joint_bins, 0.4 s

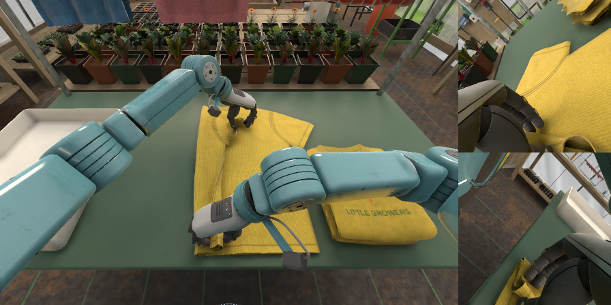R joints 78 27 -82 133 63 -66 12, 317 25 23, 0 0 -100, 0 100 0, 25, tips 15 27 124, 21 67 125, 4 66 126. L joints 82 1 -56 50 68 -65 -31, 658 -39 23, 5 0 -100, -38 92 -2, 24, tips 15 -27 124, 21 -66 125, 4 -67 125. Torso joints 188. Base. Head 0 50. Camera 198 0 436, 64 0 -77, 0 -100 0

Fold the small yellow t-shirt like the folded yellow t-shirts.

127 145 130 137 133 131 120 65 128 128 128 128 128 128 128 128 128 127 122 125 131 122 129 138 65 128 128 128 128 128 128 128 128 128 128 128 128 128 128 128
